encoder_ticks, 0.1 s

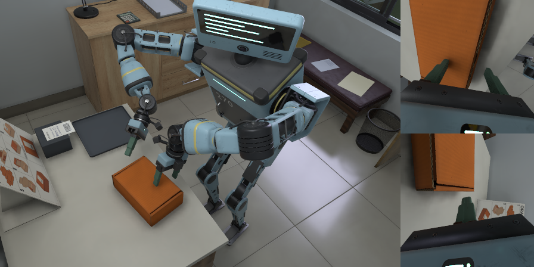R joints 126 49 -127 128 4 -46 9, 535 -145 106, 77 39 -50, 45 22 86, 0. L joints 136 11 -122 107 81 -59 8, 487 27 76, 32 0 -95, -95 0 -32, 84. Torso joints 417. Base. Camera 955 610 1081, -52 -48 -71, -73 68 8
3480,2607,608,3502,2098,1524,2155,0,3593,2169,656,3268,2972,1375,2144,84,417,0,0,2048

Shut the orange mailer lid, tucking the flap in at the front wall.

3490,2702,630,3541,2134,1498,2104,0,3577,2164,646,3260,2963,1383,2147,84,417,0,0,2048
